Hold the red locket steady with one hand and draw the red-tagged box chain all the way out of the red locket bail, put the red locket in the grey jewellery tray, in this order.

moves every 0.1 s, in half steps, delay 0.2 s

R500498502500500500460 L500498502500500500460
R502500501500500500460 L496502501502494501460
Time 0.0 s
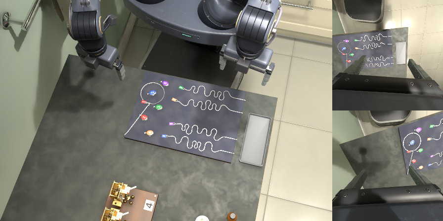C566 R434771401500600500590500456110e432688476 L534752384500600500590500456110e566682455

R504502499500502500460 L491506498507486502460
R509506496500504500500 L482512494511480501460
R515508494500504500460 L473518490515472502460
R523512492500504500460 L459528486517468504460
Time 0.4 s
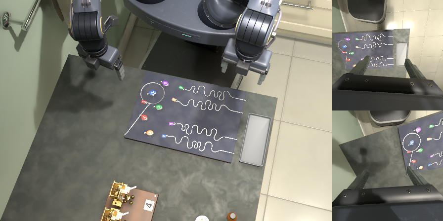C566 R434771400500600500590500456093e432689475 L533753384499600503593502462085e565683453

R526516489498504500460 L451536479516468504466
R531520486498504500460 L442542475516468504500
R533522485500504500471 L437544473516466504500
R535526485500506500500 L435546471516466506500
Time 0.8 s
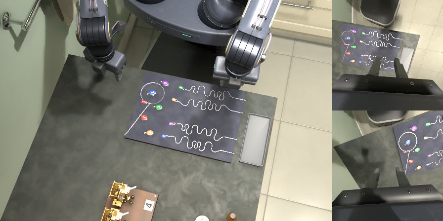C566 R439774398500600500588500453035e434690473 L524760380495599515599508485029e560684442

R535526485 L433548473516468506500
R534526487500504498500 L434548477516468504500
R531526486500504498500 L433548478517466504500
R530528486500506500500 L432548476516466504500
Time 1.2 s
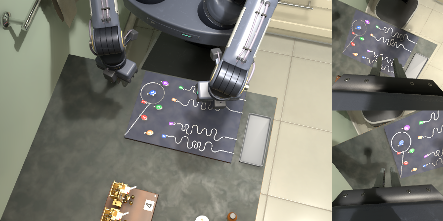C566 R447780394499600500587501450014e438692468 L510770373486596525599512510029e552689428

R531530486 L433548478516468504500
R530530488498504500500 L433548482516468506500
R528532489498504499500 L432550484516468506500
R524534490500506500500 L431552489516466504500
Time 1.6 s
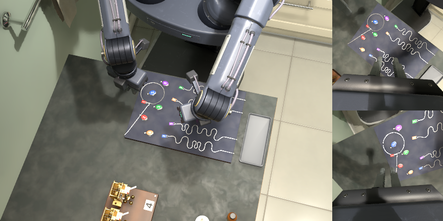C566 R453786391500600500585500447014e442695462 L496780368477592532593511535029e544697416

R522536490500506500500 L430552493516466504500
R519538493 L432550499516468504500
R516540496500504498500 L435548504516468506500
R512534497500504500500 L443542510516466506500
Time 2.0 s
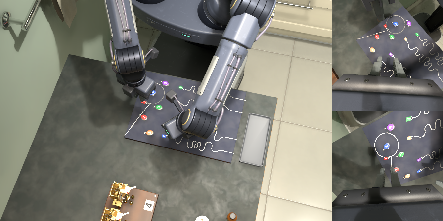C566 R458794388500600500583500444014e445699458 L482792366466587536581508558029e537705407

R506528499498504500500 L456534513516466504500
R502516500498504500500 L470520514513472503500
R499510502 L482510511511478503500
R500506502500502500500 L489506507507486502500
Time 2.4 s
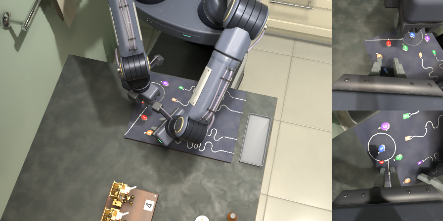C566 R461801387500600500581500442014e447702454 L471800367455581537565502576029e533711403

hold
hold
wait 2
R499496502
L499496504
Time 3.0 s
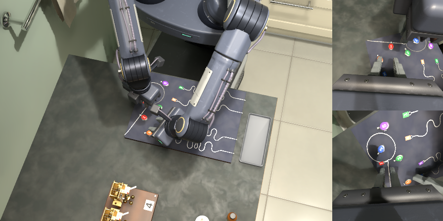C566 R461802387500600500580500441014e448703453 L469802368450579536559500581029e533712402

R499496504
R499498504
hold
hold
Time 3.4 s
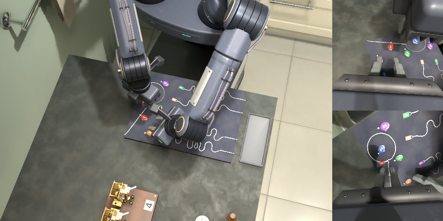C566 R461802388500600500580500441014e448702454 L469801368450579536559500581029e533711402

R498504500
R497510497
R496520493500498498500
R498528492
R499532494500498500500
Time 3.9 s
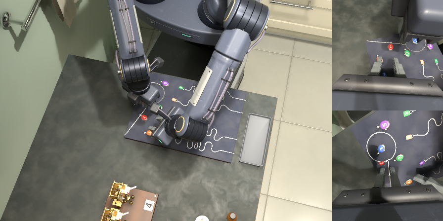C566 R460803387500600500581500441014e448703453 L469801368450579536559500581029e533711402

R498528499500496500500 L501498504
R498520500
R499510502
R500504502
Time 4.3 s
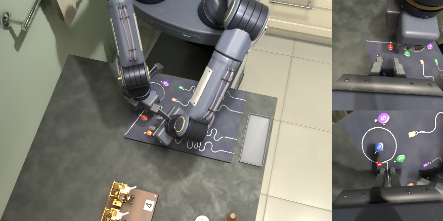C566 R460810385500600500582500443014e447707450 L469801368451579536559500581029e533711403

R499502502500500500496
hold
hold
hold
R500502502500500500497
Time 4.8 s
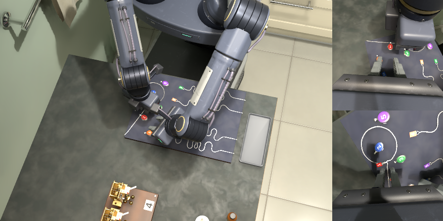C566 R460811385500600500582500443012e447707449 L469801368450579536559500581029e533711403

hold
R502502501500500500497
hold
hold
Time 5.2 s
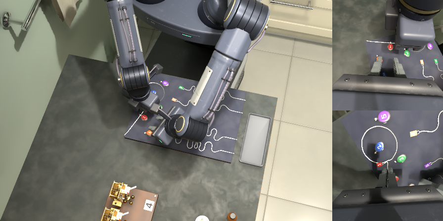C566 R460811385500600500582500443003e447707449 L469801368451579536559500581029e533711403

R500500502494500493500 L495500505
R500496502488500486500 L490502511
R495492503483500482500 L483506521
R487492505479500481500 L476510529
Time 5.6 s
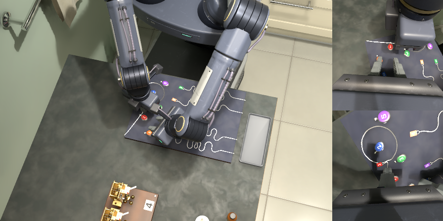C566 R460810385501600499582498443000e446707449 L469801369450579536559500581029e533711403

R485492506476500479500 L466516537
R485494508478500479500 L460520539
R489496505483500482500 L465524534
R493498504488500486500 L475520523
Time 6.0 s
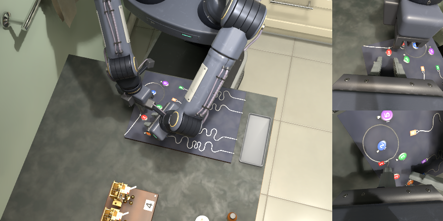C566 R458809386515598485580479444000e437703455 L464804374451579536559500581029e531711403

R499498502 L489514513
R500498502498500499500 L494506508
hold
L499500502
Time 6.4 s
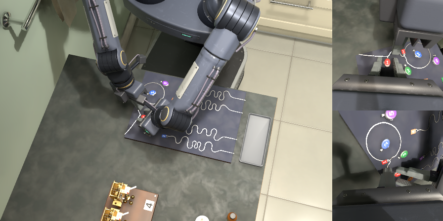C566 R456809386525594476578466447000e428702458 L458808379451579536559500581029e527712403

hold
L500500502500500502484
hold
hold
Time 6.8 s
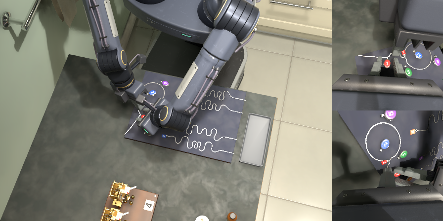C566 R456809386524594476578466447000e428702458 L458809379450579536559500581029e527712403

hold
hold
hold
hold
hold
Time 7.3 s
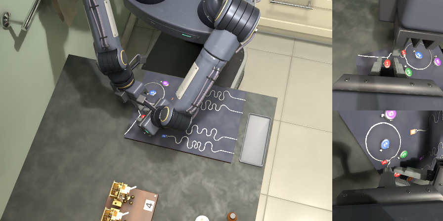C566 R456809386524594476578466447000e428702458 L458809379450578536559500581022e527712403

hold
L500498502500500498494
hold
hold
hold
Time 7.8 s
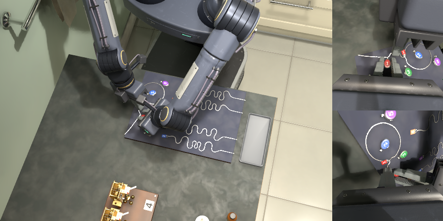C566 R456809386524594476578466447000e428702458 L458809379450579536559500581018e527712403

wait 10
R499498502
R492498510500500502500
R487498522503500505500
R482498535508500508500
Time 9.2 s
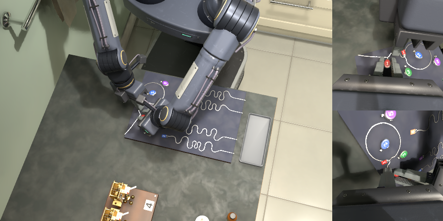C566 R456809386524594476578466447000e428702458 L458809379451579536559500581018e527712403

R480496544511500510500
R481498554511500510500
R482500560511500512500
R485500562512500514500
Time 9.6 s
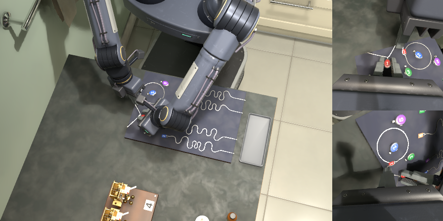C566 R453809393520596480579473446000e429699461 L458809379451579536559500581018e527712403

R488502559514500513500
R491504554511500510500
R494504549511500510500
R494504543508500508500
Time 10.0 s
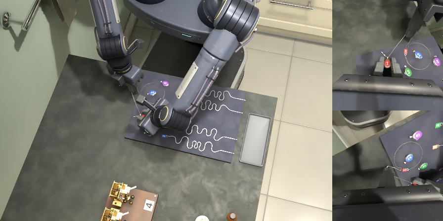C566 R450809405511599489581484444000e433695465 L458809379451579536559500581018e527712403

R497506538508500506500
R494508534508500506500
R494508533508500508500
R493510531506500507500
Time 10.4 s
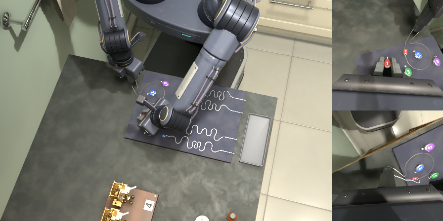C566 R448811414506600495582492443000e436693467 L458809379451579536559500581018e527712403

R494510524503500505500
R495506514503500503500
hold
hold
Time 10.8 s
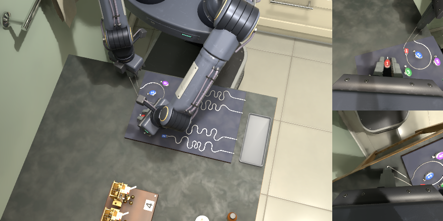C566 R447813420501600499582499443000e438692467 L458809379451579536559500581018e527712403

hold
hold
hold
R500498502500500500514
hold
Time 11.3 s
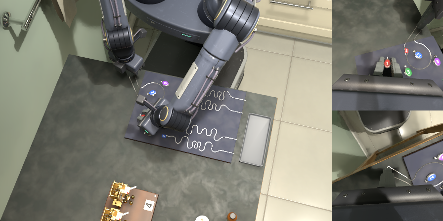C566 R447813420500600500582500443000e438692467 L458809379451579536559500581018e527712403

hold
hold
hold
hold
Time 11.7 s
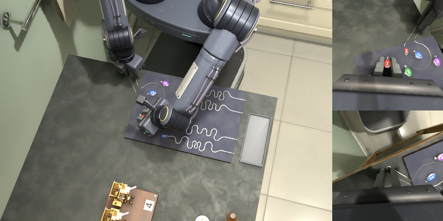C566 R447813420500600500582500443014e438692467 L458809379451579536559500581018e527712403

R500494502500500500510 L502492501
R499488502 L508482500
R497474505 L520472497
R495460505 L537468491
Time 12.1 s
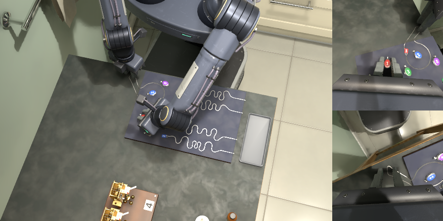C566 R447812420500600500582500443024e438692467 L458808379450579536559500581018e527712403

R494444508 L560468485
R492430508 L579472478
R490428509 L593476475
R491440506 L597480475
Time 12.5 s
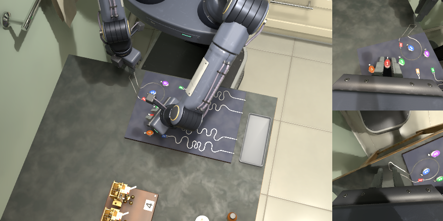C566 R446803421500600500582500443024e437689473 L468802376450579536559500581018e532708405

R493458506 L598486473
R497472505 L598490473500500500500
R499486502 L598492473
R499494502 L598494473
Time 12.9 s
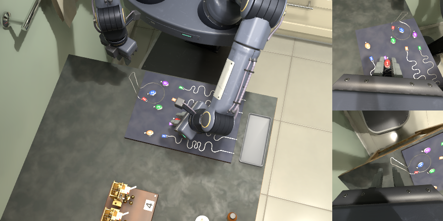C566 R444792422500600500582500443024e435685483 L488798370450579536559500581018e543706407

L599498475
L601500475
L598500473
L596502474
